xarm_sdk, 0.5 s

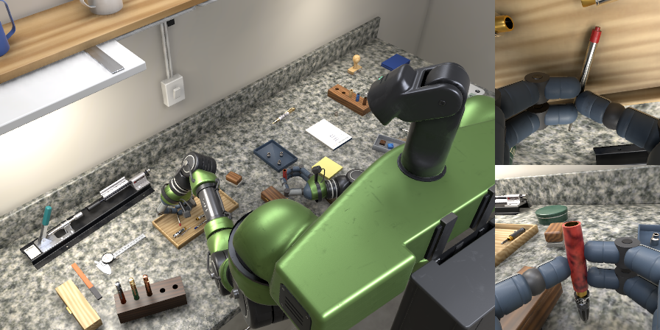R 614 -215 61, 89 46 -5, 46 -89 0, 9, tips 0 -13 129, 12 13 130, -12 13 130. L 709 117 17, 25 -6 -97, 17 99 -1, 0, tips 0 8 128, 12 -6 130, -12 -7 129. Base. Camera -263 502 1206, 60 -40 -70, -56 -83 -1
right.set_servo_cartesian([613.9, -214.7, 60.8, -176.1, -87.1, 23.3])
right.set_gripper_position(59)
right.move_thumb(0.0, -13.0, 128.8)
right.move_index(11.5, 12.6, 130.2)
right.move_middle(-11.5, 13.2, 130.1)
left.set_servo_cartesian([709.5, 117.1, 17.4, -179.2, 14.9, 170.4])
left.set_gripper_position(0)
left.move_thumb(0.0, 7.5, 128.3)
left.move_index(11.5, -6.5, 129.9)
left.move_middle(-11.5, -6.5, 129.2)
base.move(0.0, 0.0, 0.0)

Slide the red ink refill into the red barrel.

right.set_servo_cartesian([613.7, -214.6, 61.0, -176.5, -87.1, 23.7])
right.set_gripper_position(0)
right.move_thumb(0.0, -8.4, 126.2)
right.move_index(11.5, 9.1, 128.5)
right.move_middle(-11.5, 10.5, 128.9)
left.set_servo_cartesian([710.4, 124.3, 16.3, -179.6, 14.2, 181.7])
left.set_gripper_position(3)
left.move_thumb(0.0, 6.5, 127.4)
left.move_index(11.5, -5.1, 129.1)
left.move_middle(-11.5, -6.2, 129.0)
base.move(0.0, 0.1, 0.0)
